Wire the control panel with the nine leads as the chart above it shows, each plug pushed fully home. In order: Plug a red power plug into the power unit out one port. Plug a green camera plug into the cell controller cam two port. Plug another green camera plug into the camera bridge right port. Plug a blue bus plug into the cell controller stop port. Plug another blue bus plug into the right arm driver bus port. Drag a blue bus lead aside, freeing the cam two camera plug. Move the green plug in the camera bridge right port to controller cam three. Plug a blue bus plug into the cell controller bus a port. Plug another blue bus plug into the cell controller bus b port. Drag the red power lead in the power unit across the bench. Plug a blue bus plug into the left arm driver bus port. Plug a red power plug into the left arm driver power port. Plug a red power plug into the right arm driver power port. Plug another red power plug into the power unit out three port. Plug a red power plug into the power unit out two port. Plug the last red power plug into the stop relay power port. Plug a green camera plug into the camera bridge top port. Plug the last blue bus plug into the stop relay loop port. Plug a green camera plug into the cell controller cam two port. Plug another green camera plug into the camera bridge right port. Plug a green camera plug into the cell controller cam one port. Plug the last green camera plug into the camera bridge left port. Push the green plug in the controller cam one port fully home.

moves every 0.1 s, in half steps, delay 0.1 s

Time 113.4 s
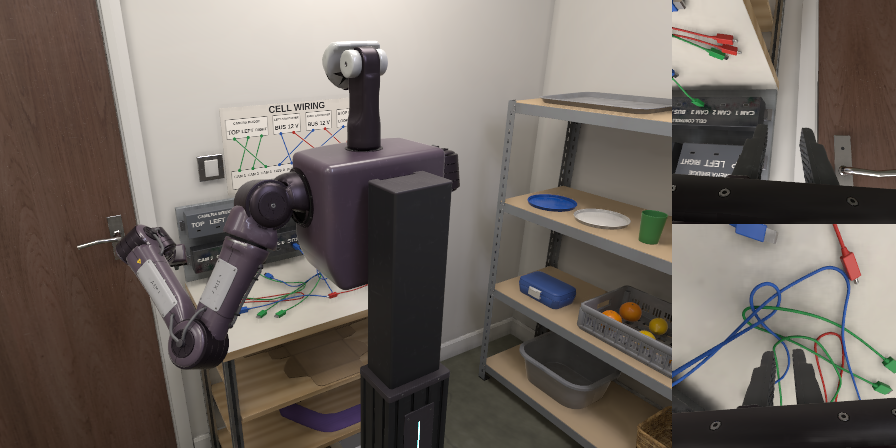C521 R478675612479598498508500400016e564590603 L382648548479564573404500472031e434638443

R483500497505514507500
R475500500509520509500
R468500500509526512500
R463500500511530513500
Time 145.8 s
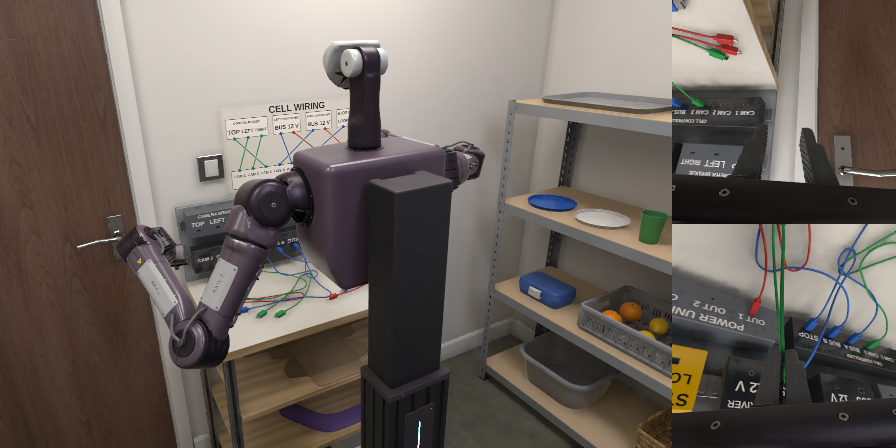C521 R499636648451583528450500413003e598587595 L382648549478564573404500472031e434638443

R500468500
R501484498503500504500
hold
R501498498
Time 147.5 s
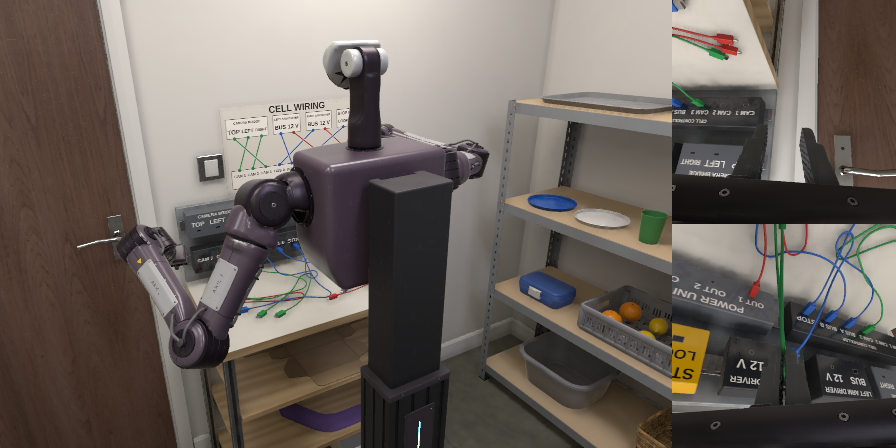C521 R499632648449581529451500413003e600586594 L382648549478564573404500472031e434638443

R497476501501498503500
R494464503503498504500
R494458503503496504500
R491452504502496505500
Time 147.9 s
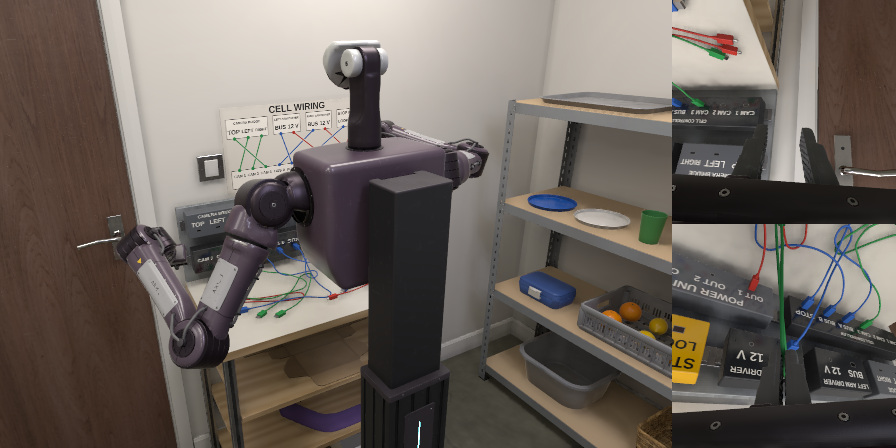C521 R497627649447579529452500412003e599585595 L382648549478564573404500472031e434638443

R491448504503496506500
R494446503503496506500
R497446501503496506500e495482504
R501442498503496506500e498478503
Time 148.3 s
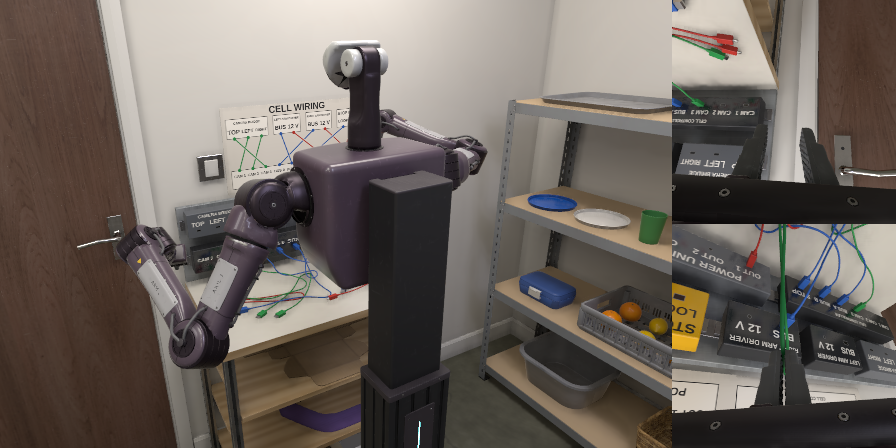C521 R496616650442576529455499411003e598582596 L382648549478564573404500472031e434638443

R502440497503496506500
R503440495503494506500
R503440495503494506500
R505442496502496505500
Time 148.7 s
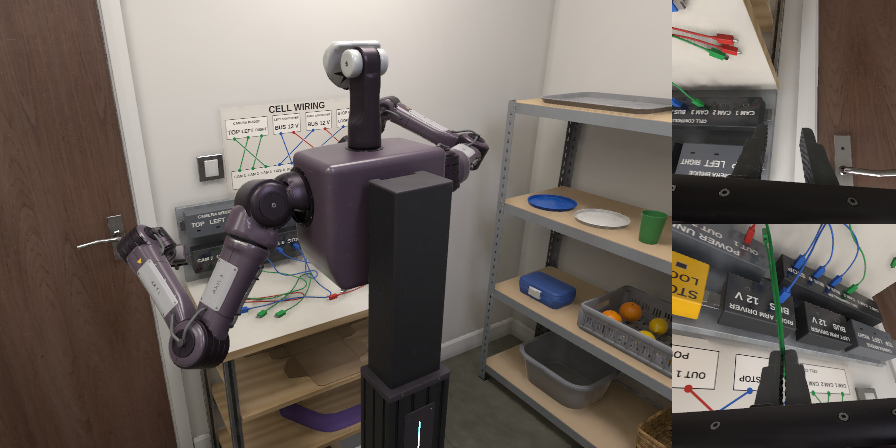C521 R496603649438573528458500409003e599579595 L382648549478564573404500471031e434638443

R504446497502496505500
R502456497502496505500
R502466497503498504500e500486500
R502480497e500486500
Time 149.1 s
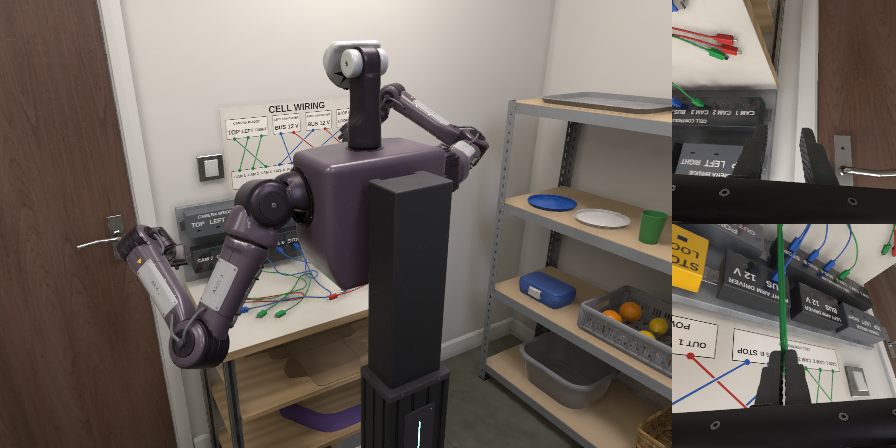C521 R496592649434570527461499408003e598576596 L382648549478564573404500472031e434638443

hold
hold
hold
hold
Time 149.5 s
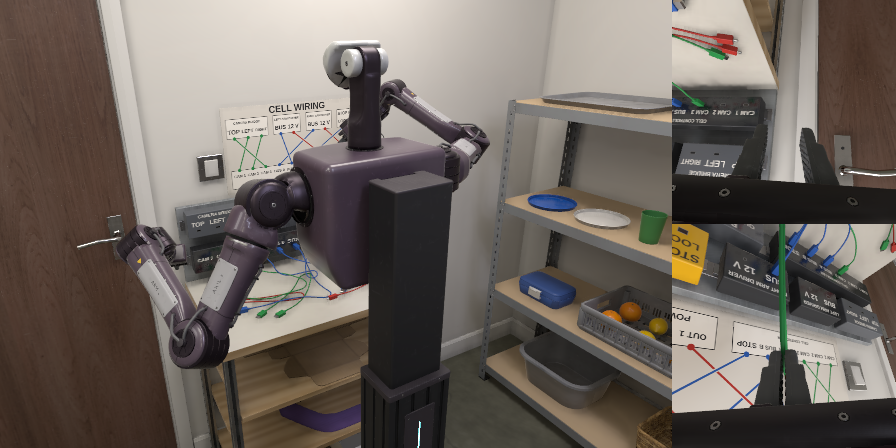C521 R496591649434570528461500408003e599575596 L382648549478564573404500472031e434638443

hold
hold
hold
hold
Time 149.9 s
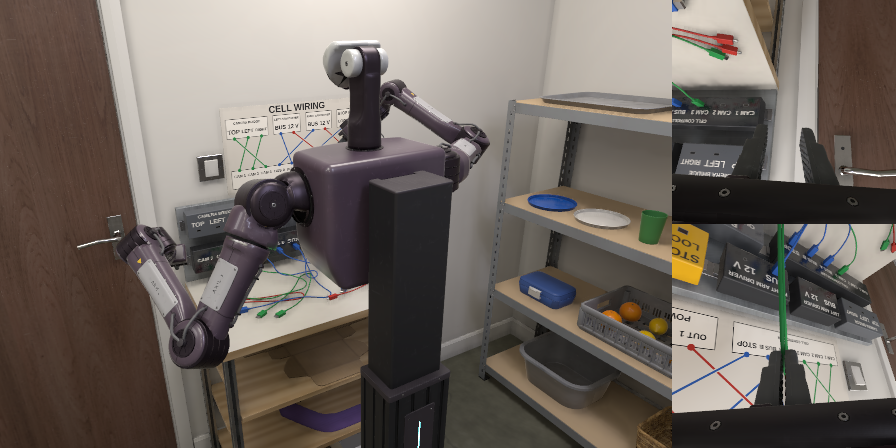C521 R496591649434570528461500408003e599575595 L382648549478564573404500472031e434638443

hold
hold
hold
hold
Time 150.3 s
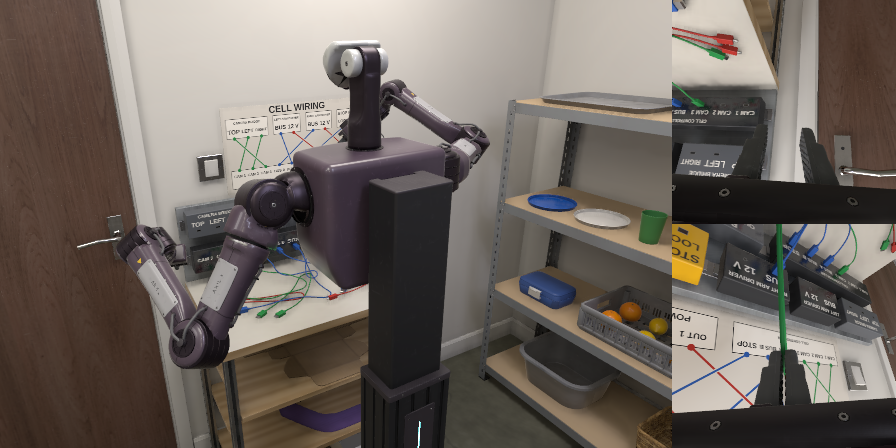C521 R496591649434570528461500408003e599575595 L382648549478564573404500472031e434638443

hold
hold
hold
hold
